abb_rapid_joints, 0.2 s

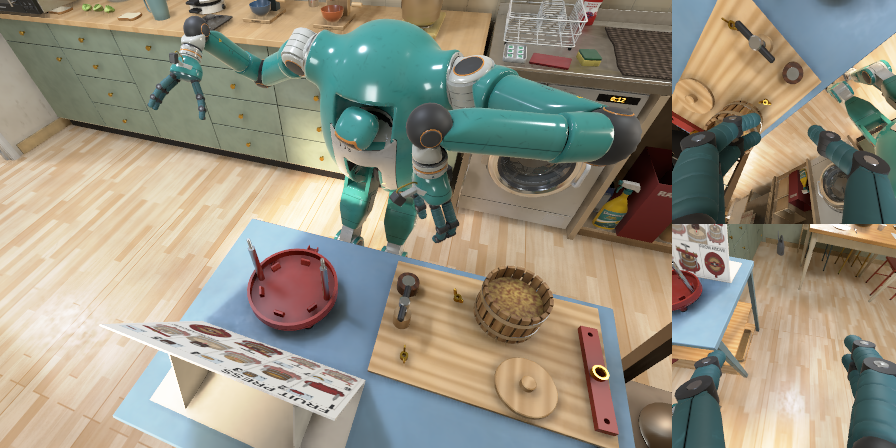R joints -19 49 73 130 -89 87 -110, 286 -516 1064, 75 11 -65, 27 -95 16, 126, tips 0 -75 146, 12 74 147, -12 74 147. L joints 88 79 -57 122 -76 106 -63, 367 269 1028, -8 14 -99, -63 -77 -6, 52, tips 0 35 145, 12 -33 147, -12 -33 147. Torso joints 463. Base. Camera 893 356 1581, -58 -35 -73, -47 88 -5
T_ROB_R: MoveAbsJ [-19.0,49.3,73.3,129.8,-89.3,86.7,-109.7], vmax, fine, tool0;
T_ROB_R: g_MoveTo 126.1;
T_ROB_R: Set_thumb [0.0,-74.9,145.6];
T_ROB_R: Set_index [11.5,73.6,146.7];
T_ROB_R: Set_middle [-11.5,73.6,146.7];
T_ROB_L: MoveAbsJ [88.5,78.6,-56.5,122.5,-76.0,105.6,-62.9], vmax, fine, tool0;
T_ROB_L: g_MoveTo 51.6;
T_ROB_L: Set_thumb [0.0,35.2,145.2];
T_ROB_L: Set_index [11.5,-33.5,146.5];
T_ROB_L: Set_middle [-11.5,-33.5,146.5];
Set_torso [462.9];
Set_base [0.0,0.0,0.0];

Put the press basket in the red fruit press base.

T_ROB_R: MoveAbsJ [-19.0,49.3,73.5,129.8,-89.1,86.8,-109.6], vmax, fine, tool0;
T_ROB_L: MoveAbsJ [93.0,79.8,-63.5,123.3,-78.1,107.1,-56.6], vmax, fine, tool0;
T_ROB_L: g_MoveTo 51.9;
T_ROB_L: Set_thumb [0.0,34.8,145.1];
T_ROB_L: Set_index [11.5,-32.9,145.9];
T_ROB_L: Set_middle [-11.5,-33.8,146.3];
Set_base [0.0,0.1,0.0];
